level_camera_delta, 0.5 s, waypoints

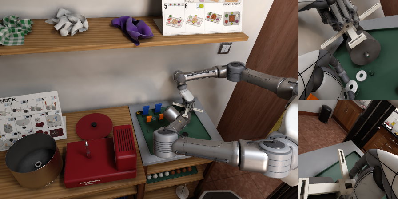R 338 1003 1038, 4 100 2, 61 -1 -79, 18, tips 15 28 133, 17 77 135, 7 48 68, -11 46 60. L 229 1060 929, 0 100 2, -24 2 -97, 9, tips 17 -33 122, 18 -69 123, 7 -47 73, -11 -45 65. Base. Camera 1915, 5 67 74, 100 -7 0

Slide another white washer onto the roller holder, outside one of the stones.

R500497500500500500485t501540483i506457481m500500500r500499501 L499504497501498500491t500495498i500505499m500499498r500500498 B500500500
